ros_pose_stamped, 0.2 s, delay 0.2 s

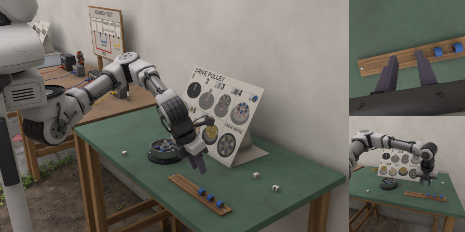R 632 -212 95, 36 5 -93, 12 -99 -1, 29. Base. Camera 104 -1110 676, 42 83 -37, 89 -46 -4
pose: {position: {x: 0.6322, y: -0.2117, z: 0.0953}, orientation: {x: -0.981, y: -0.059, z: -0.186, w: 0.016}}
gripper: {position: 0.0295}
base: {forward: 0.0000, left: 0.0000, turn_left: 0.000}

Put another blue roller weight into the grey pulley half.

pose: {position: {x: 0.6320, y: -0.2328, z: 0.0689}, orientation: {x: -0.978, y: -0.071, z: -0.195, w: 0.017}}
base: {forward: 0.0000, left: -0.0002, turn_left: 0.000}
